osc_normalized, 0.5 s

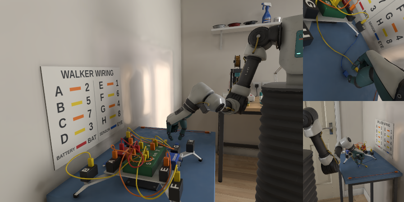R 439 -411 37, -15 -15 -98, 70 -72 0, 9, tips 15 30 124, 15 65 126, 7 43 70, -10 40 65, -21 39 58. Base. Camera 1060 4 324, -74 -65 -16, -66 75 -4

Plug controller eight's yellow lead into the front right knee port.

[-0.002, 0.000, 0.115, 0.000, 0.000, 0.000, 0.81, 0.000, 0.000, 0.000, 0.000, 0.000, 0.000, 0.001, 0.004, 0.021, 0.000, 0.000, 0.000, 0.000, -0.002, 0.007, 0.000, 0.000, 0.000]
